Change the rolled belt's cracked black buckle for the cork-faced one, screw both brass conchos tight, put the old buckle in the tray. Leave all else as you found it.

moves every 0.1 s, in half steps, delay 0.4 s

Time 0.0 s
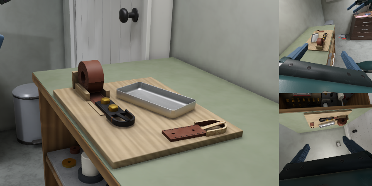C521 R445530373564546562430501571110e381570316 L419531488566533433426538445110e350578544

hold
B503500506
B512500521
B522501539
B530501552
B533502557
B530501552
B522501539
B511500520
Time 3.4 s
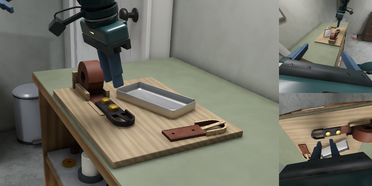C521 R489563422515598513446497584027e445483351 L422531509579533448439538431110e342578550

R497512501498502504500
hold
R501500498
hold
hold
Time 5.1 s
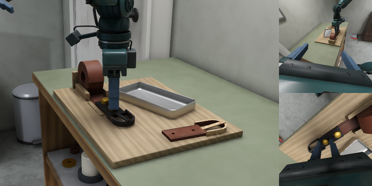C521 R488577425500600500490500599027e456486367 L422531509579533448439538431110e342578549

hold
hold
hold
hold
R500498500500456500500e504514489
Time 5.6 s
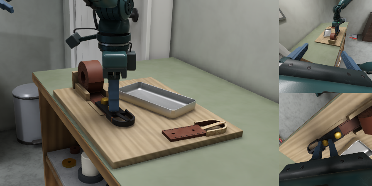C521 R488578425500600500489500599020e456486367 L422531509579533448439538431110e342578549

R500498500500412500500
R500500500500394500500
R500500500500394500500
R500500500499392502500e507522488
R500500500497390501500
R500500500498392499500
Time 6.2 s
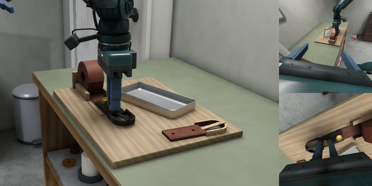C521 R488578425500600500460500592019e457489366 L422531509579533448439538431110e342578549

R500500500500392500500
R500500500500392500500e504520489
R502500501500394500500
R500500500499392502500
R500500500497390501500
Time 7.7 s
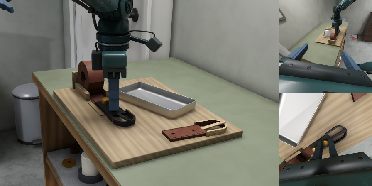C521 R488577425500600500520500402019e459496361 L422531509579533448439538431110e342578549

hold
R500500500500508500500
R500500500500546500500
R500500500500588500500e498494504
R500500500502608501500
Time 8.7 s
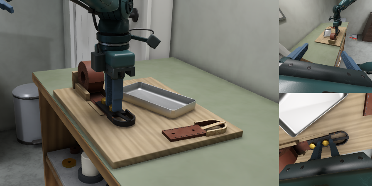C521 R488578425500600500535500406025e459497361 L422531509579533448439538431110e342578550

R500498500501612498500
R500498500501614498500
R500500500500614500500e496482511
R500502500500614500500
R500500500500614500500e497492505
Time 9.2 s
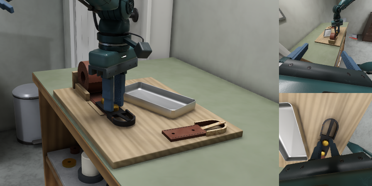C521 R488578425500600500438500421025e458492363 L422531509579533448439538431110e342578549

R500498500501614498500e497498501
R500500500501614498500e500504496
R500500500501612498500e501500498
R500502500502612501500e499496502
R500500500502612501500e500500500
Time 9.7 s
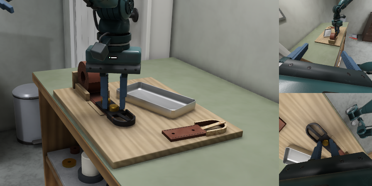C521 R488577426500600500401500513025e457488367 L422531510579532448439538431110e342578549

R500500500500614500500e500500500
R500500500500614500500e501502498
R500500500501614498500
R500500500501612498500e500500500
R500500500500614500500e500502500
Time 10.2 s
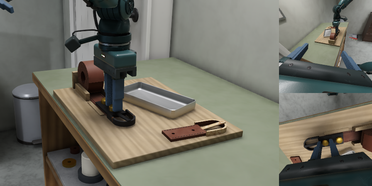C521 R488577426500600500460500591025e457488366 L422531509579533448439538431110e342578549

R500500500500612500500e502508496
R500500500500614500500
R498500499500612500500e498488508
R500500500501614498500
R500500500501606498500
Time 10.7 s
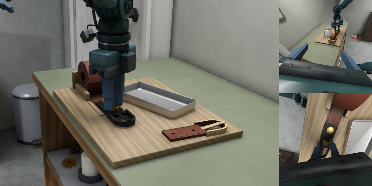C521 R488578426500600500558500582025e457488366 L421531509579533448439538431110e342578549

R500500500500568500500
R500500500500524500500
hold
R501500498500500500484
hold
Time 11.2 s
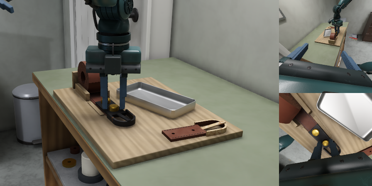C521 R488578425500600500600500494025e455484369 L422531509579533448439538431110e342578549

R500500500
hold
hold
hold
R500500500500454500500
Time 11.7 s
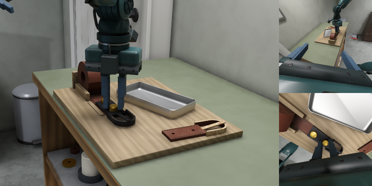C521 R488578425500600500599500483020e455483370 L422531509579533448439538431110e342578549

R500500500500408500500e507524479
R500500500499390502500
R499500502499388502500
R499500502499388502500e508526482
R500500500500388500500
R500500500500388500500
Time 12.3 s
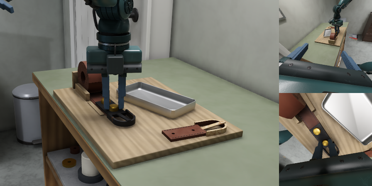C521 R488578425500600500597500525019e456485368 L422531509579533448439538431110e342578549

R500500500500388500500
R500500500497386501500e506520489
R500500500497388501500
R500500500500386500500
R500500500500388500500e503516490
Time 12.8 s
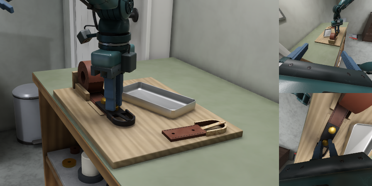C521 R488577425500600500530500596019e458491364 L422531509579533448439538431110e342578549

R500500500498388499500
R500500500497386501500
R500500500497386501500e501498503
R500500500498388499500
R500500500500386500500
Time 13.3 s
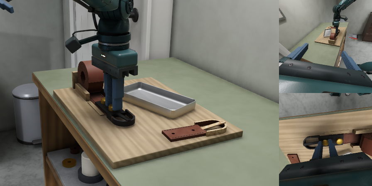C521 R488577425500600500434500576019e459496361 L422531509579533448439538431110e342578549

R500500500499388502500e499498502
R500500500499388502500
R500500500500388500500
R500500500500388500500e500498500
R500500500498386499500
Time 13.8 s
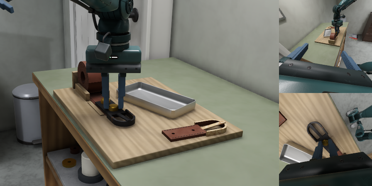C521 R488577425500600500402500482019e459497361 L422531509579533448439538431110e342578549

R500500500497388501500
R500500500497388501500
R500500500499388502500e498492504
R500500500500388500500
R500500500498388499500
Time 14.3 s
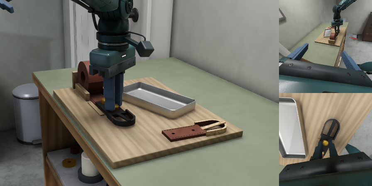C521 R488577425500600500454500411019e459497361 L422531509579533448439538431110e342578549

R500500500498394499510
R502500501497434501506
hold
R500500500500496500500
R498500499500506500500
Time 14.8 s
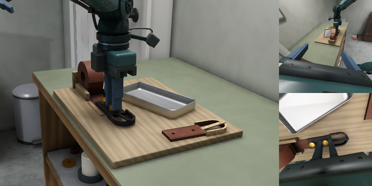C521 R488577425500600501560500420019e459497360 L422531509579533448439538431110e342578549

R500500500500546500500
R500500500500588500500e498494504
R500498500501610498500
R501500498501614498500
R500500500501614498500
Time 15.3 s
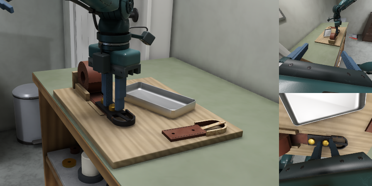C521 R488577425500600500572500430025e459497360 L422531509579533448439538431110e342578549

R500500500502612501500e498486508
R500500500502614501500
R501500498500614500500
R500500500501614498500e495484509
R500500500501612498500
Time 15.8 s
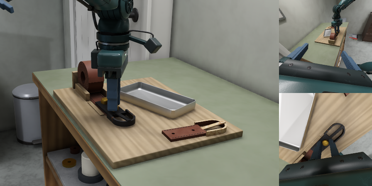C521 R488577425500600500481500402025e458494362 L422531509579533448439538431110e342578550

R500500500501614498500
R500500500500614500500e495482513
R500498500502612501500e499496502
R500500500503612499500e499500497
R500500500501612498500e500504496
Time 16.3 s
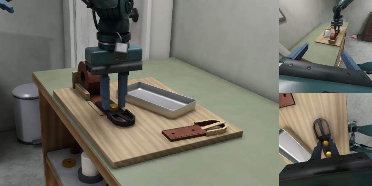C521 R488577425500600500406500466025e457490365 L422531509579533448439538431110e342578549

R500500500500614500500
R500500500500614500500e500500500
R500500500500614500500e500500500
R498500499500614500500e503508495
R500500500501612498500
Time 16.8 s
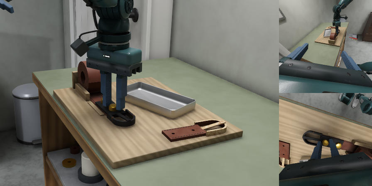C521 R488577425500600500422500562025e457488366 L422531509579533448439538431110e342578549

R500500500501612498500e500498500
R500500500501614498500e500500500
R500502500500612500500e501504498
R500500500500612500500e500502500
R500498500500612500500
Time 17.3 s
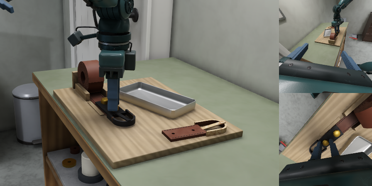C521 R488577425500600500513500599025e457488366 L422531509579533448439538431110e342578549

R500498500503614499500e499496502
R500500500501614498500e500498500
R500502500500606500500
R500500500500568500500
hold
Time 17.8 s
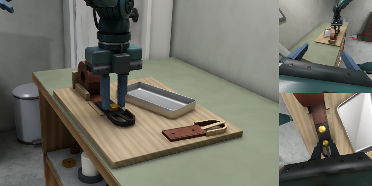C521 R488577425500600500592500540025e456487367 L422531509579533448439538431110e342578549

hold
R500502500500500500484
hold
R500500500
hold
